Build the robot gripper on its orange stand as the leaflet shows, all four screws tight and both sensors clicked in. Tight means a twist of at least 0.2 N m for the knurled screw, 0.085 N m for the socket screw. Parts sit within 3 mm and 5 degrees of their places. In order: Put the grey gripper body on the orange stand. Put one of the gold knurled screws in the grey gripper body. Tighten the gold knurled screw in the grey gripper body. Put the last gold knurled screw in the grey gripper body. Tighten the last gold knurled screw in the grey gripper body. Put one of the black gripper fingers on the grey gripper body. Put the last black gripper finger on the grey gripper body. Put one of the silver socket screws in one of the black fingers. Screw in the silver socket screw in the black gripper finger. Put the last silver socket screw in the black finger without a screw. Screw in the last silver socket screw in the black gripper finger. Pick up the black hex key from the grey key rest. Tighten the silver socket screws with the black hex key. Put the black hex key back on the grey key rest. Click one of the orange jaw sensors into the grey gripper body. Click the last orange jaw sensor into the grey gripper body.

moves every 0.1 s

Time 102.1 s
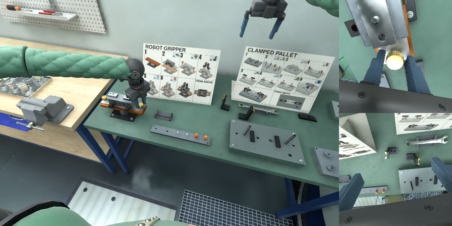C550 R593578420500600500599500485110e660545314 L464651388500600500567500574033e353558342 E508549

hold
hold
hold
L501498499501505500500
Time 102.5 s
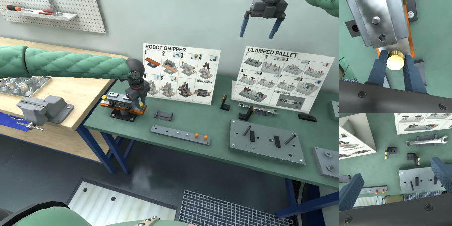C550 R593578420500600500599500485110e660545314 L464651388500600499567501574026e353558342 E508549

L501498499501525500500e505497505
L501498499500545500500
L501498499500554500500e507497506
L501498499500556500500
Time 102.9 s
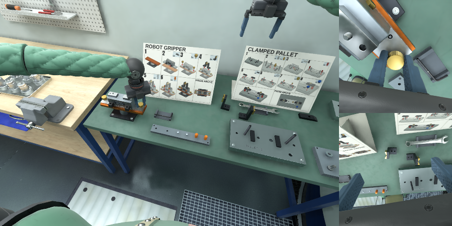C550 R593577420500600500599500485110e660545314 L464651388500600500597500526026e353556342 E508549

L501498499500555500500e507497506
L501498499500554500500
L501498499500554500500e507497506
L500498499500555500500
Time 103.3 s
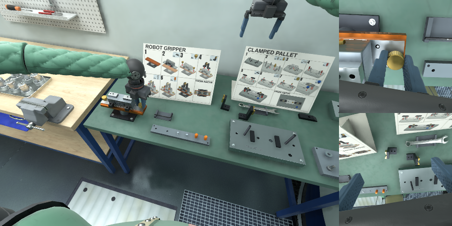C550 R593578420500600500599500485110e660545314 L464651388500600500585500447026e354554343 E508549

L500498499500555500500e507495506
L500498499500554500500
L500498499500555500500e507496506
L500498499500555500500
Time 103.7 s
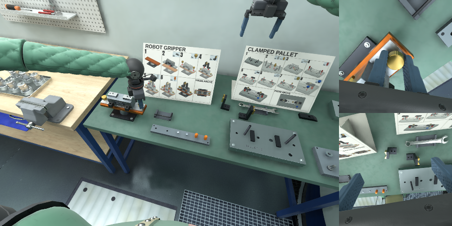C550 R593577420500600500599500485110e660545314 L464651388500600500518500402026e354551343 E508549

L500498499500555500500e506498506
L500498500500556500500
L500498500500555500500e508496506
L500498500500554500500
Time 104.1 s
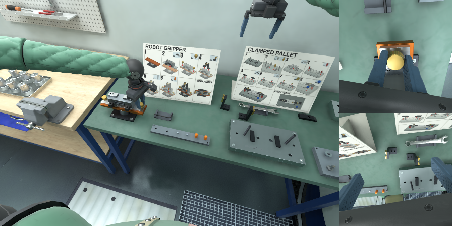C550 R593578420500600500599500485110e660545315 L464651388501600500439500421026e355550344 E508549

L500498500500554500500
L500498500501554500500e508496506
L500498500501556500500
L500498500501555500500
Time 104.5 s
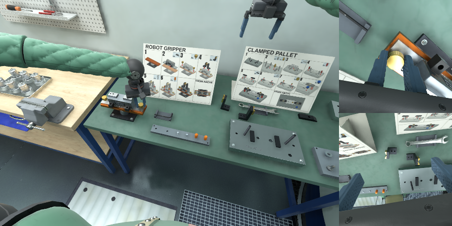C550 R593578420500600500599500485110e660545315 L464651388500600499400500492026e355548345 E508549

L500498500501554500500e508497506
L501498500501554500500
L501498500500555500500
L501498500500550500500e508498506
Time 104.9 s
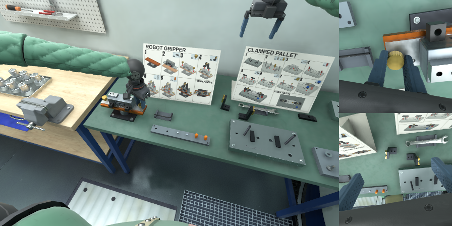C550 R593578420500600500599500485110e660545315 L464651388499600499426500567026e356546345 E508549

L501498500500530499500
hold
hold
hold
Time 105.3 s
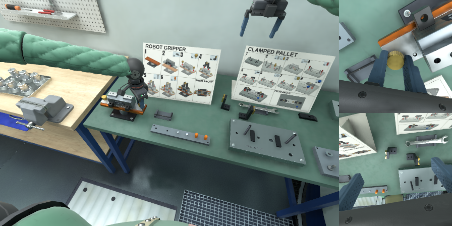C550 R593577420500600500599500485110e660545315 L464650388500600499446500584026e357544345 E508549

L500498499500500500500
hold
hold
hold
L500498499500500500500
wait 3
L500498499500500500515
L500498499500500500508
hold
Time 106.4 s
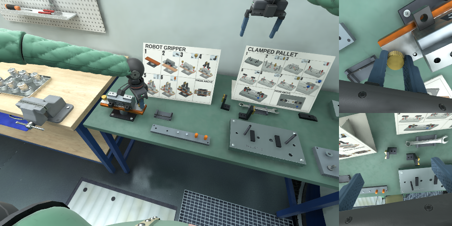C550 R593577420500600500599500485110e660545314 L464650388500600499447500585031e356544345 E508549

hold
L500499498500499500500
L500499499501484500500
L501499500501464500500
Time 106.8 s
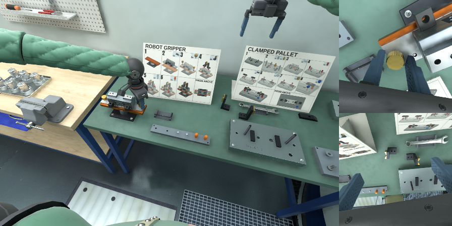C550 R593577420500600500599500485110e660545314 L464650388500600500438500579034e356545345 E508549

L501499499500453500500e504505504
L500499499500448500500
L500498499500446500500e505505504
L500499499500444500500
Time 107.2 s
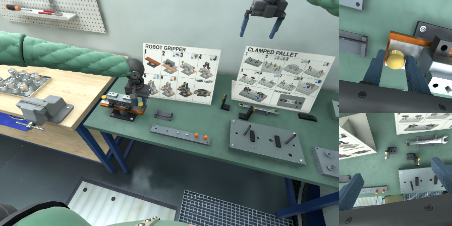C550 R593577420500600500599500485110e660545314 L464651388500600500401500515034e356546344 E508549

L501498499500444500500
L500499498500445500500e503506503
L500499499500446500500
L500499499500445500500
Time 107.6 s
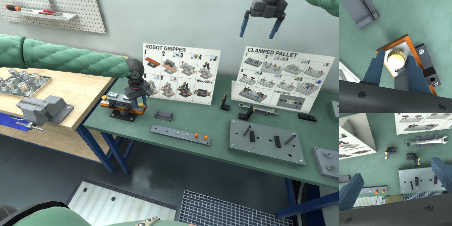C550 R593578420500600500599500485110e660545314 L464651388501600500423500437034e355549344 E508549

Re494504506 L500499499500445500500e504507504
L500498499500445500500
L501498499500445501500e505506505
L500498499500446501500
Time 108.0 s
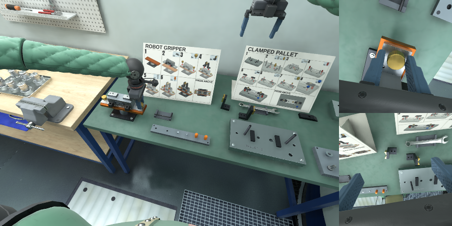C550 R593577420500600500599500485110e660544314 L464650388500600500494500400034e354550343 E508549

L500499499500446500500e503506503
L500499498500444500500
L501498498500444500500e503506503
L500499499500444500500
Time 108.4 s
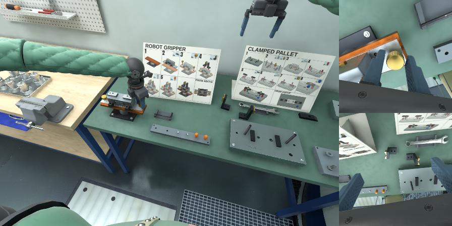C550 R593577420500600500599500485110e660544314 L464650388500600500570500429034e354552343 E508549

L500499499500446500500
L500499499500445500500e504508503
L500499499500445500500
L500498499501445500500e504507503
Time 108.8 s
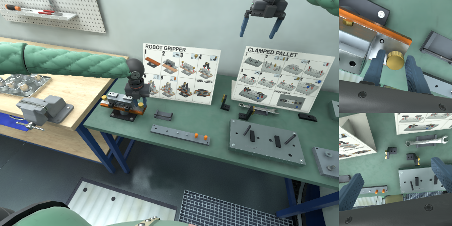C550 R593578420500600500599500485110e660545314 L464651388500600500600500503034e353556342 E508549

L500499498500445500500
L500498499500446500500e505505504
L500498499500458500500
L501498499500480500500
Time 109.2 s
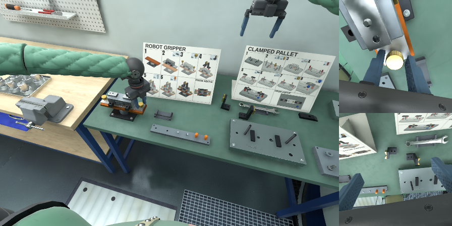C550 R593577420500600500599500485110e660544314 L464650388500600500571500570034e353556342 E508549

hold
hold
L500499499501500500467
hold
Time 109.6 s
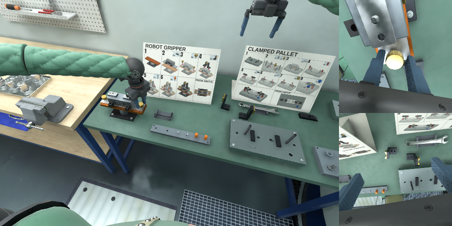C550 R593577420500600500599500485110e660544314 L464650388500600500567500574034e353557342 E508549

hold
hold
L501498499500513500500
L501498499500535500500
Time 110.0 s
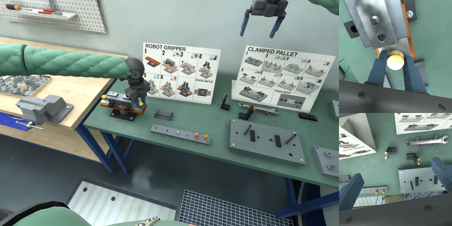C550 R593577420500600500599500485110e660544315 L464650388500600500573500569026e353557342 E508549

L501498499500549500500e507496506
L500498499500554500500
L501498500500556500500
L500498500500555500500e507496506
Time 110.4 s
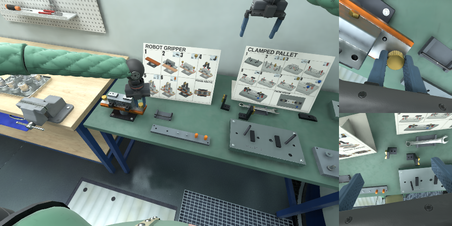C550 R593577420500600500599500485110e660545314 L464651388500600500600500498026e353556342 E508549

L501498500500555500500
L501498500500555500500
L501498500500556500500e507497506
L501498500500555500500
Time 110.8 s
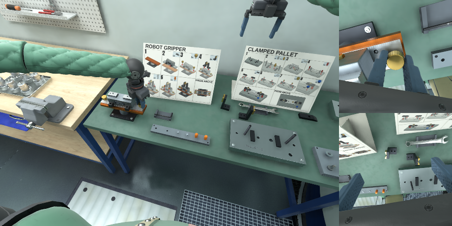C550 R593577420500600500599500485110e660544315 L464651388500600500566500425026e354553343 E508549

L501498500500555500500e508495507
L501498500500554500500
L501498500500555500500e507498506
L501498500500554500500e506497506
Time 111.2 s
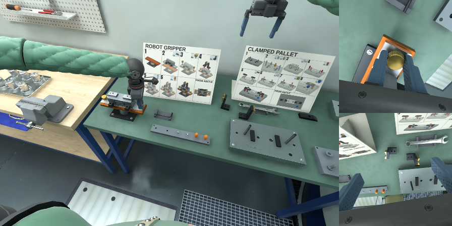C550 R593577420500600500599500485110e660544315 L464651388500600500489500401026e354551344 E508549

L501498500500555500500
Re494501506 L500498500500556500500e507496506
Re493506508 L500498500500555500500
L501498500500554500500
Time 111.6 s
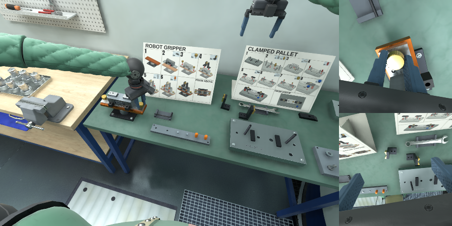C550 R593577420500600500599500485110e660544315 L464651388500600500420500440026e355548344 E508549

L501498500500556500500
L501498500500555500500
L501498500500554500500e507496506
L501498500500556499500
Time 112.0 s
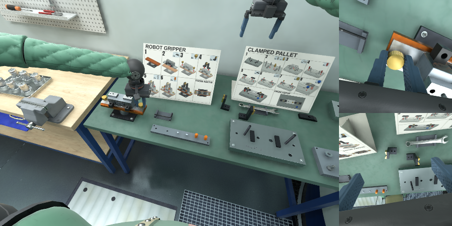C550 R593578420500600500599500485110e660546315 L464652388500600499402500519026e356547345 E508549

L501498500500555499500e507498505
Re494503506 L500498500500555500500
L501498500501543500500
L501498500501521499500
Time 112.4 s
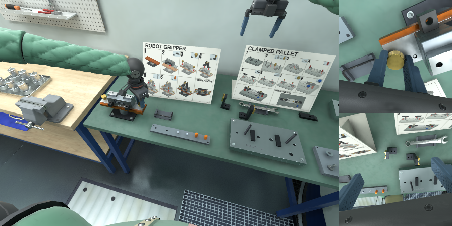C550 R593576420500600500599500485110e660544315 L464650388499600499442500582026e357544345 E508549

hold
hold
L500499499500500500500
hold
hold
hold
L500499499500500500500
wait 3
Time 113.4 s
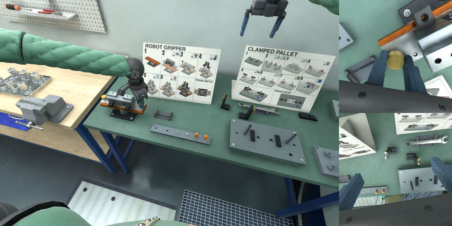C550 R593577420500600500599500485110e660544314 L464650388500600500447500585026e356544345 E508549

L500499499500500500514
L500499499500500500507
hold
L500498499500486500500
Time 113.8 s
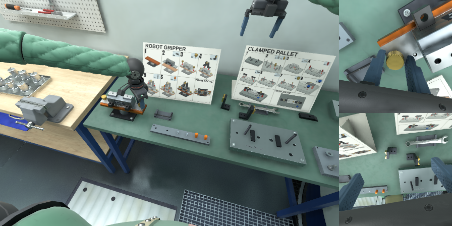C550 R593577420500600500599500485110e660544314 L464651388500600500445500583033e356544345 E508549

L501497499500464500500
L501498499500450500500e505507504
L500498499500446500500
L500498499500445500500e505506504
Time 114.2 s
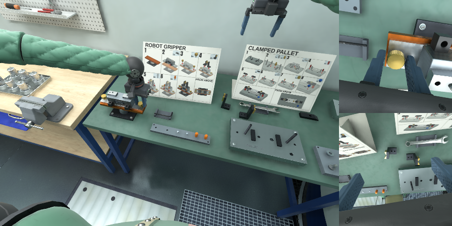C550 R593576420500600500599500485110e660544314 L464649388500600499403500524033e356545344 E508549

L500498499500446500500
L500500498500446500500e505507504
L500500498500445501500
L500498500500445501500e504505504
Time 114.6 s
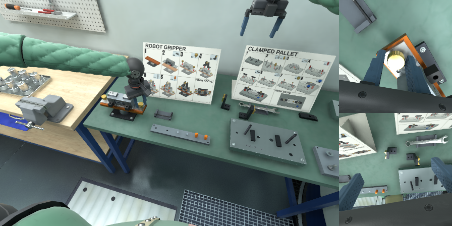C550 R593576420500600500599500485110e660544314 L465650388500600500416500445033e355548344 E508549

L500498499500445500500
L500499499501445500500e504508503
L500499498500445500500
L500498499500445500500e504506504
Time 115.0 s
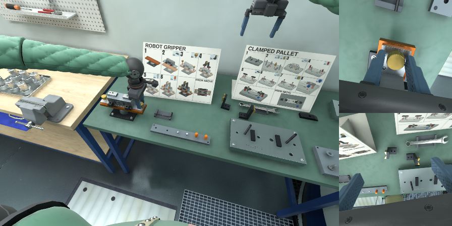C550 R593576420500600500599500485110e660544314 L464650388501600500484500401033e354550343 E508549

L500498499500445500500
L501499499500445500500e504505504
L501499499500446500500
L501498499500446500500
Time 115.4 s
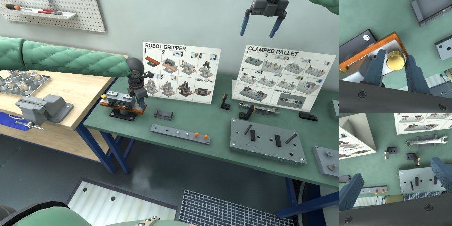C550 R593576420500600500599500485110e660544314 L465650389500600500562500422033e354551343 E508549

L500499498500445500500e504508503
L499499499500446500500
L500498499500446500500e505506504
L500500498500445500500
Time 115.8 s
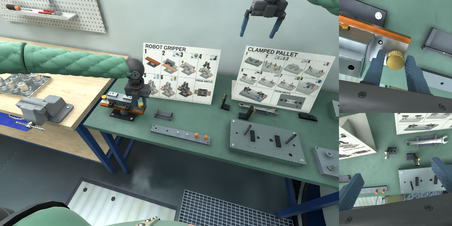C550 R593577420500600500599500485110e660544314 L464650388500600500600500493033e353554343 E508549

L501498499500446500500e503506503
L500498499500445500500
L500498499500446500500e504507503
L500499499500458500500
